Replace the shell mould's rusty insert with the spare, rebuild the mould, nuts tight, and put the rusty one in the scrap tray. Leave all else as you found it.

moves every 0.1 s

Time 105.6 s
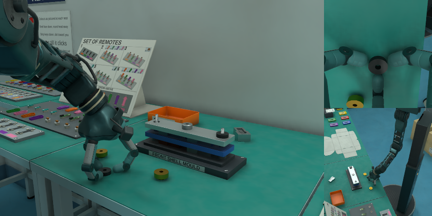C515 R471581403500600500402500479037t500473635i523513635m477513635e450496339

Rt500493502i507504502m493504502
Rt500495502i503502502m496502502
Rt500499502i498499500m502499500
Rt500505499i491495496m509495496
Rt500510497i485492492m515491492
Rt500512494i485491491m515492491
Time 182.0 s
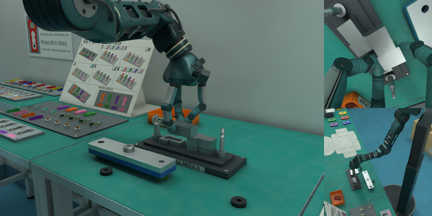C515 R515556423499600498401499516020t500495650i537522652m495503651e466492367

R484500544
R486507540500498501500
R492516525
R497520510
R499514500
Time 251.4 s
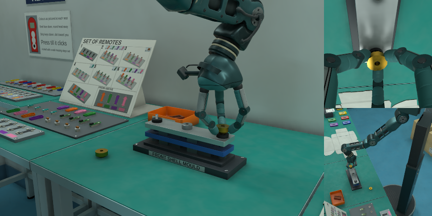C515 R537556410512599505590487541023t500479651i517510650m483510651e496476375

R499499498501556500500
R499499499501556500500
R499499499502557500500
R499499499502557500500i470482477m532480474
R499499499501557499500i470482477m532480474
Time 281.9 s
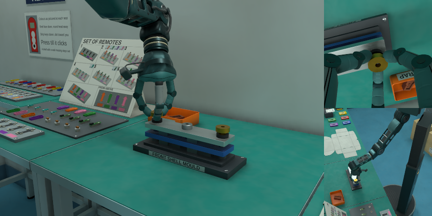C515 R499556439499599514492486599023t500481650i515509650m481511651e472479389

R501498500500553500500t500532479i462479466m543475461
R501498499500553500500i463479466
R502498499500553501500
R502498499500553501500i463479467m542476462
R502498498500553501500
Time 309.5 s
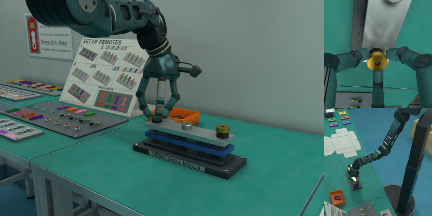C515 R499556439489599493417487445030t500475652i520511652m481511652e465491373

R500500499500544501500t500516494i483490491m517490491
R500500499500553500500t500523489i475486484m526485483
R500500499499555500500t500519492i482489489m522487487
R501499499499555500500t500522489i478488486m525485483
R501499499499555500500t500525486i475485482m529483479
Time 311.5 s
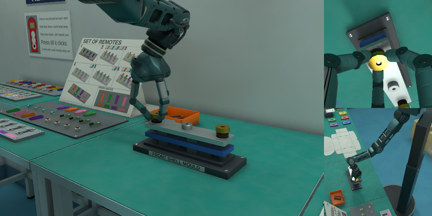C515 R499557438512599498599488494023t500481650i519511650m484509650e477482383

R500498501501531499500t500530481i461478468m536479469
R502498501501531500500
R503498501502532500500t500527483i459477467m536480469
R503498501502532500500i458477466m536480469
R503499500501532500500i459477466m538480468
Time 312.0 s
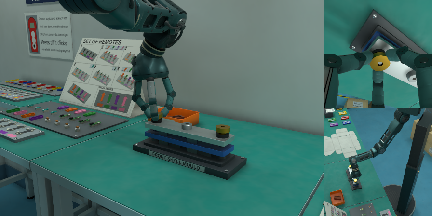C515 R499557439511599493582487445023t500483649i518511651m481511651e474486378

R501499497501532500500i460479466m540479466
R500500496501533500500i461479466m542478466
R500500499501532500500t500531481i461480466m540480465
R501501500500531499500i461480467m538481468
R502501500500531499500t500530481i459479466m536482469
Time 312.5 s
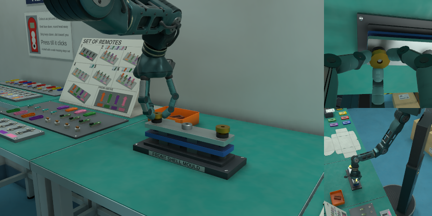C515 R498556439504599488543487411022t500482650i521512651m486508650e471489373

R504500499501532499500t500528482i458478465m535483470
R504500498501532499500t500527483i457477465m535483471
R504500498500532499500i457477465m536484471
R504501497500533499500i456477465m536484471
R504501497500531499500i456477464m536485470
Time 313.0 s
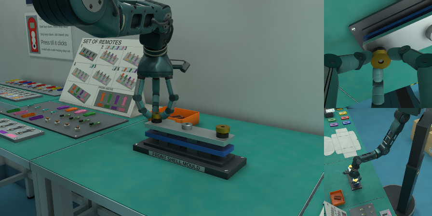C515 R499556440499599487492487401024t500482650i520511651m483510651e468491371

R501501496501521500500i457478461m540483467
R498501497501510500500i459479463m542481466
Ri459480464m542481465
Ri460480464m540482466
Rt500524488i467484476m532485478
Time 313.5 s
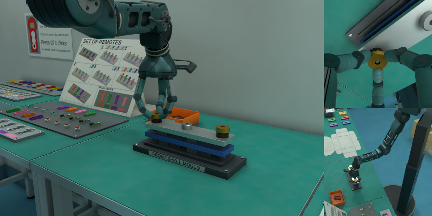C515 R499556439496599488475488404023t500479650i517510650m483510651e467491370

Rt500508497i487494494m512495495
R500501499499499500500t500499500i500500501m500500501
R500502500499497500500t500499500i501500500m499501500
R500502500500493500500t500499499i501501499m499501499
R500502500500476500500t500499499i501501499m498501499
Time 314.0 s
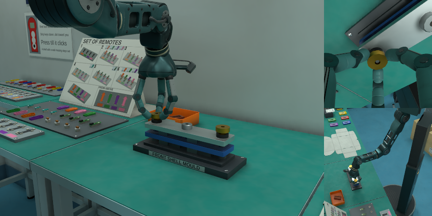C515 R499556439497599487480487403028t500476651i519511651m481511651e467491371

R499501500500458500500t500497500i503502500m496502500
R499500500501449500500t500497500i503502500m497502500
R499499500501447500500
R500499501501447500500i502501500m497502500
R500499500500447500500t500499501i503501501m497502501
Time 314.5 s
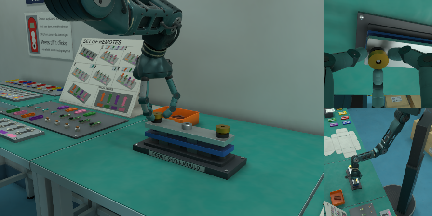C515 R499557438508599490562487423036t500473651i522513651m478513651e472488375

R500499500500447500500t500498501m497502501
R500500500501447500500t500498501i502501501
R500500500500447500500i502501501m498501501
R500499499500451500500t500499501
R500499500500469500500t500499501
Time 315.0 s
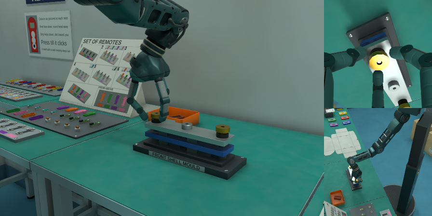C515 R499557438513599500599487499042t500471652i525515652m474515652e476481383

hold
hold
hold
hold
hold
R501500501
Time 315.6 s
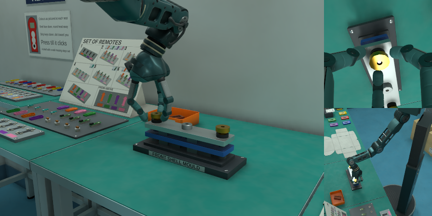C515 R499557439513599502598487516043t500470653i526515652m474515653e477480385

hold
hold
hold
R500500500500501500500t500505500i496498500m505497500
R500500500500502500500
R500500500500502500500t500505500
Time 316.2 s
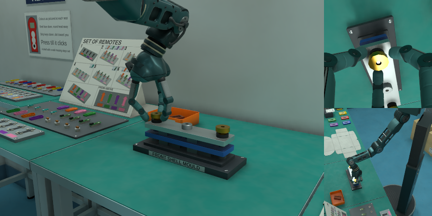C515 R499557439513599502598487515037t500473653i523513652m477513653e477480385

R500500500500503500500t500505500i496498500m505497500
R500500500500504500500t500505500i496498500
R500500500500506500500i496498500
R500500500500515500500t500508496i490494495m510494494
R500500500500524500500t500518490i479488487m522487486
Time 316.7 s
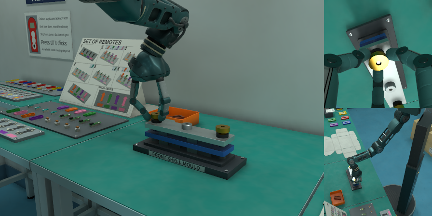C515 R499556439513599500599487502027t500478653i519511652m481511653e477481384

R500500500500527500500t500520489i477486485m525486484
R500499499500528501500i476486485m525485484
R499499499501528501500t500524487i471484480m531482478
R499499501501527500500t500528484i469482477m533481475
R500499502500527499500i467481476
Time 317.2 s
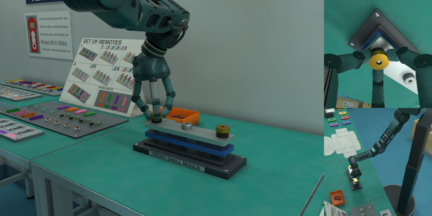C515 R499557438511599494588488455023t500481651i519511651m485509651e475485379

R502499502500526499500t500525485i467481476m530483476
R503499501500526500500t500522487i468481477m529483478
R503499501500527500500t500520489i468482479m528484480
R504499501501528499500i467481477m528484479
R502500498500528500500t500521488i467481476m532482476
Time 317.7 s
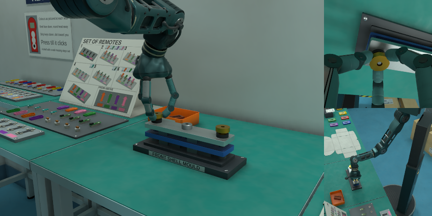C515 R499557440507599490559488420024t500482650i518510651m481511652e472488375

R500500497500528500500i470483478m534482476
R499500498500527499500m535481474
R500500500500527499500t500529483i467482474m536480470
R502501501499527499500t500530482i464480471m536480470
R503501500499527499500i462478469m534481471
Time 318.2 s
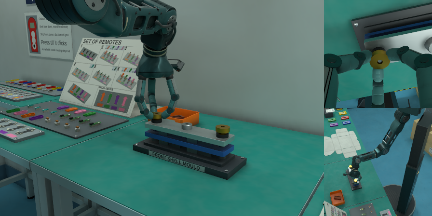C515 R499556439501599488516488402023t500482650i520512651m485509650e469490372

R504500498500527500500t500527483i461478469m535481471
R504500497500528500500t500526484m535481471
R502501496499526500500i459477466m538480467
R498501497499517500500i463480470m541479467
Rt500525485i465481472m542478467
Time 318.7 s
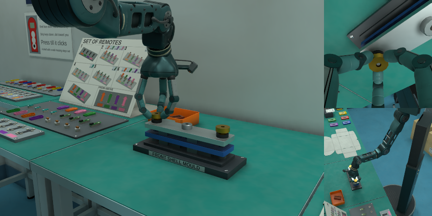C515 R500556439496599489477488403023t500483650i516509650m479512652e467491371

Ri466482472m542478467
Ri465482472m542478467
R497501498t500520489i472486480m534482477
Rt500507497i489495495m513493495
Rt500499500i500500501m500500501
Rt500499500i501500500m499501500
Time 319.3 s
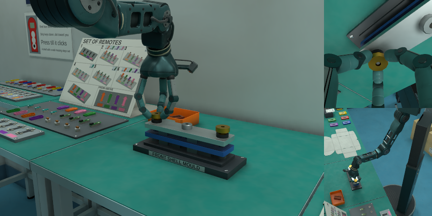C515 R500556439496599489476488404025t500481650i517510651m479512653e467491371

Rt500500499i501500499
Rt500499500i500500499m498501500
Rt500495500i504502499m495503500
Rt500490501i507504500m495503500
Rt500490502i508504501
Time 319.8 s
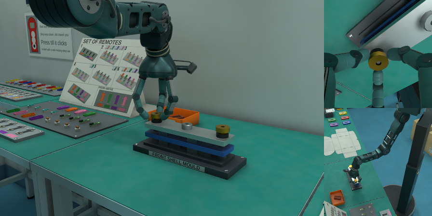C515 R499557439496599488474487404037t500475651i523513651m475515653e467491371

Rt500494502i505503502
Rt500498501i502501501
hold
R500498500
R500487499
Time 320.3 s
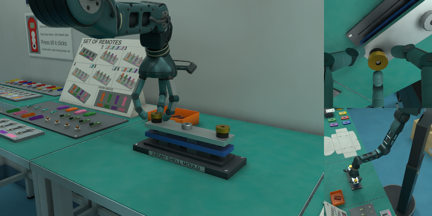C515 R499556439496599488474487404046t500469652i527516652m473516653e467491371

R501477499500498500500
R506479496500485500500
R511487492500470500500
R514494489500461500500
R515498489500458500500
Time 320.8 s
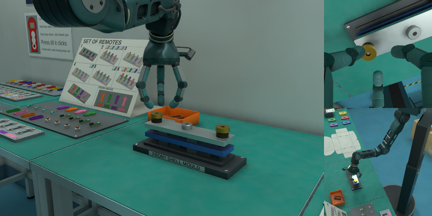C515 R503548436501599487510487401046t500469652i527516652m473516653e470491370

R515500489500458500500
R516499491500458500500
R518499493500458500500
R520500494500457500500
R521500496500457500500
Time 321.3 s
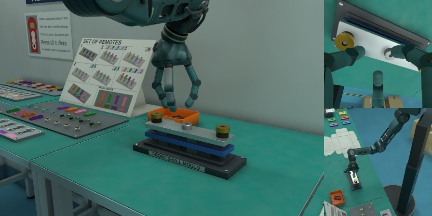C515 R512548431510599492577487438046t500469652i527516652m473516653e479486374

R522499497500458500500
R523499497500458500500
R523500497500457499500
R523500496500457499500
R522499494500458500500
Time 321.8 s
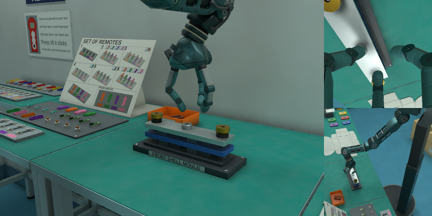C515 R525548429513599502599487511046t500469652i527516652m473516653e491475383

R520499492500458500500
R519499490500458500500
R517499487500457500500
R515499486500457500500
R511500483500458500500
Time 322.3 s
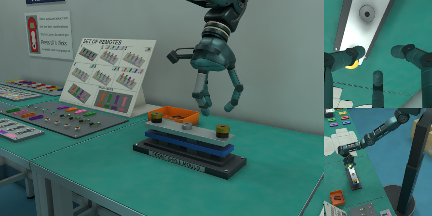C515 R534548423508599510562487577046t500469652i527516652m473516653e497467386

R509500480500458499500
R506500477500457499500
R504501477500459500500
R501509480500466500500
R499517485500475499500
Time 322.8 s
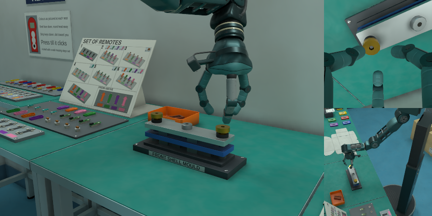C515 R537549412499599514494486599046t500469652i527516652m473516653e490479377

R498521492500486499500
R498519497
R498512499
hold
R500501500
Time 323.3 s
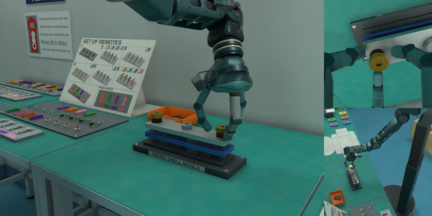C515 R536556410498599513482487597046t500469652i527516652m473516653e488481375

hold
hold
R500500501500501500500t500503500i498499500m503498500
R500500501500502500500t500508500i493496500m505497500
R500500500500503500500t500510500i491495500
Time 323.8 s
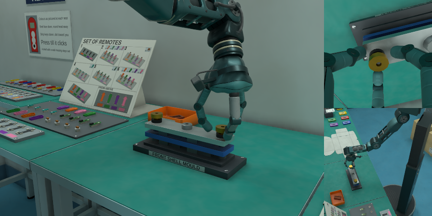C515 R537557410498599513483487598041t500472652i526515652m475514653e488481375

R500499500500503500500t500505500i496498500m505497500
R500499500500504500500t500504500i496497500m505497500
R500500500500508500500t500504499i496497498m505497498
R500500500500525501500t500515493i482490490m517490490
R499500501500544501500t500521489i475485484m525485484
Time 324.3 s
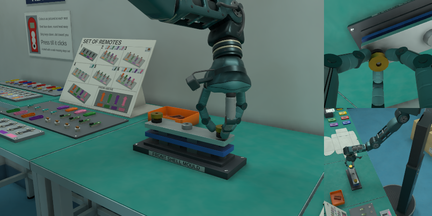C515 R536557410500599514503486599026t500480652i518510651m481511652e490479376

R500499500500553500500t500519490
R500499500500555500500t500523487i472484481m530483479
R501499500500555500500t500523486i471484479m532482477
R501499500500555501500t500524486
R501498500500555501500i470483479m532481476
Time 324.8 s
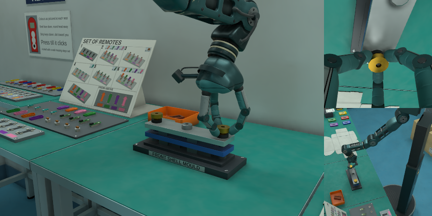C515 R536557410511599507584487553023t500482651i517510650m481511652e496475376

R501498499500556500500t500525485i469483477m534480474
R501499499500556500500i468482476
R501498498501554500500i468483476
R501498498501545500500i468483476
R500498498501536500500
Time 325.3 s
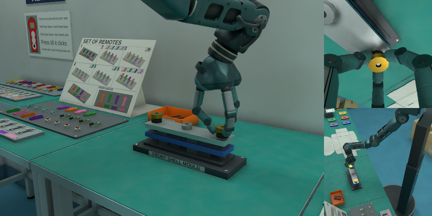C515 R536557411512599495592487463023t500482651i517510650m481511652e494480370

R500498497501531500500i468483476
R500498497500530500500i468483476
R500499497500530500500i468483476
R499499497500531500500i468483476
R499498497500531500500i468483476m535480473
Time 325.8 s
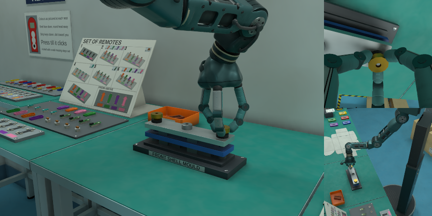C515 R537557411508599490564487424023t500481651i517510650m481511651e490484366

R499498497500530500500i468483476
R499499497500530499500i468484476
R499498497500531499500i468484477
R498498497500531500500i468484477
R498499498500530500500i467484476
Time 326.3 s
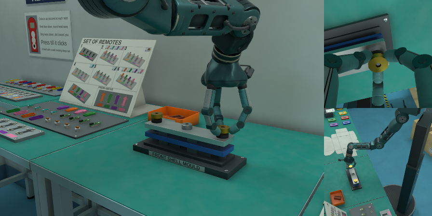C515 R537557411501599487511487401023t500481651i517510650m481511652e485488363

R498499498500530500500i467484476
R498498498500531500500i467484476
R498499499500531499500t500527484i467484476m535480472
R500499501499531499500t500532480i465482472m535480470
R502499500499531500500t500534479i462480469m535480469
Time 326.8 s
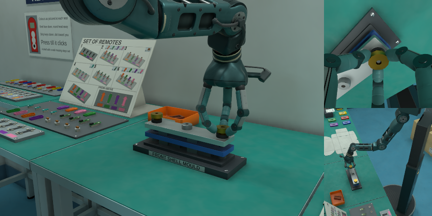C515 R536557411494599489460488409023t500480651i519511651m485509650e480490361

R502499498499529500500t500531480i459479466m533481471
R501499496499519499500i458478466m534480471
Rt500529482i458478466m535480470
R497500497500503500500i460479465m539478466
Ri460479466m540477465
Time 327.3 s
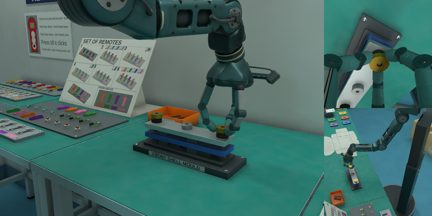C515 R537557411492599491438488423023t500483649i517510651m481511651e479491361

R497500498t500522488i468484477m533482477
Rt500508496i488494494m513493494
Rt500499500i500500501m500500501
Rt500499500i501500500m499500500
Rt500499500i501501500m499501500
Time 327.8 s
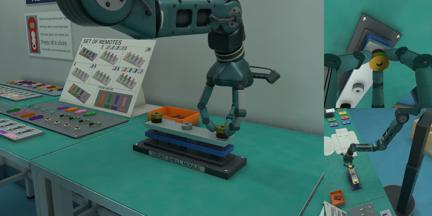C515 R537556411491599491437488423027t500480650i520511652m480512652e479491361

R498501498t500499499i501501499m498501499
Rt500495500i505503499m495503500
Rt500486501i511507500m490506501
Rt500477501i516509500m486508501
Rt500477502i517510501m483510501
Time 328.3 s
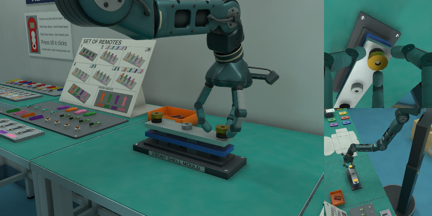C515 R537557410491599491437487424052t500466651i530517652m471517652e479491361

Rt500481501i516509500m483510500
Rt500484500i515509500m483510500
Rt500490500i511506500m489506500
hold
hold
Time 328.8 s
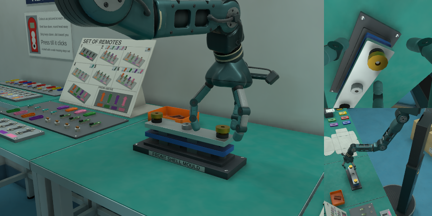C515 R537557410491599490437487424099t500442652i550529652m450529653e479491361

hold
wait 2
R500498500
R499489499
R498479498
R496472495
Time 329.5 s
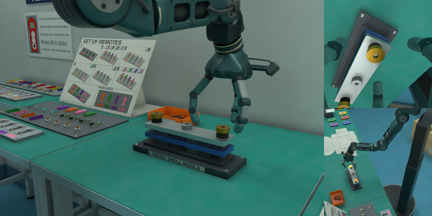C515 R536551410492599491437487423099t500442652i550529652m450529653e478491361

R493468490
R489466485
R486466481
R487471482
R489478486
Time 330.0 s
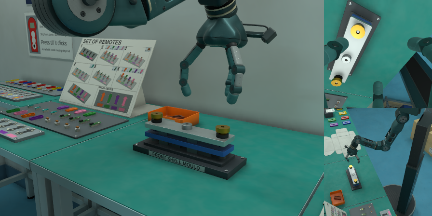C515 R530534401492599491437488423099t500442652i550529652m450529653e473494356

R494488492
hold
hold
hold
hold
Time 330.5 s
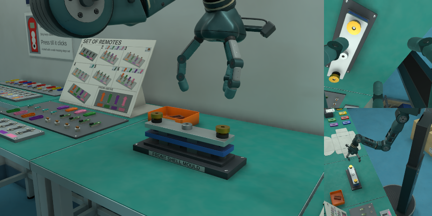C515 R529532400491599491437487424099t500442652i550529652m450529653e473494355

hold
hold
hold
hold
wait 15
R500488500t500504500i497498500m502499500
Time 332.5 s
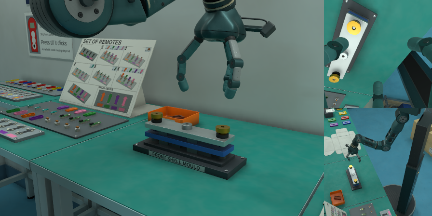C515 R529532400491599490437487424099t500442652i550529652m450529653e473494355

R499478501500497500500t500509500i492496500m507496500
R493483509500485500500t500512500i489494500m510494500
R486497518500471500500t500511500i489494500m510494500
R482508523500463500500t500511500i490494500m510494500
R481513524500460500500t500511500i490494500m510494500
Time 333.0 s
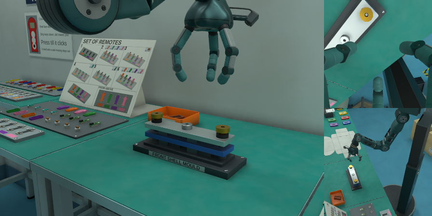C515 R524527406496599488468487406072t500457652i538522652m461523653e474493358

R480515524500459500500t500512500i490494500m511494500
R480515525500459500500t500503499i496497499m505497499
R480515524501459500500t500516495i480489493m520489493
R481515524501459501500t500503500i497498500m503498500
R481515524500459500500t500509498i489494497m512493497
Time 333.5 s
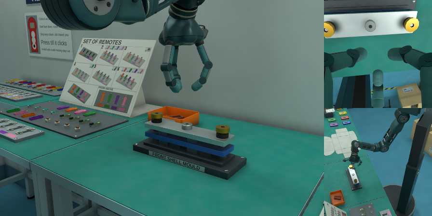C515 R514535420506599488542487410033t500474650i521512649m479512649e474492364

R481515524500459500500t500495502i506504503m494503503
R481514524501459500500t500496502
R481514524501459501500t500495502
R481515523500459500500
R482516522500460500500
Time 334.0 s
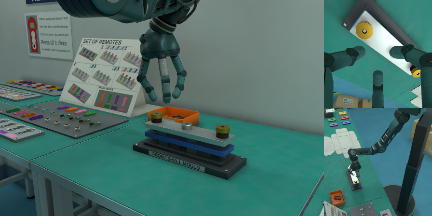C515 R504544433512599495593487465045t500469652i526515652m473515652e476487375

R485520518501468500500
R490524513501478501500
R495524506500489500500
R499520502500496500500
R500512500
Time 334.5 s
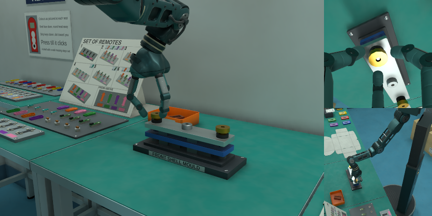C515 R499554439513599500599487499045t500469652i527515652m473516652e476481383

hold
hold
hold
R500500499500502500500t500503500i498499500m502499500
R500500500500503500500t500508500i493496500m507496500
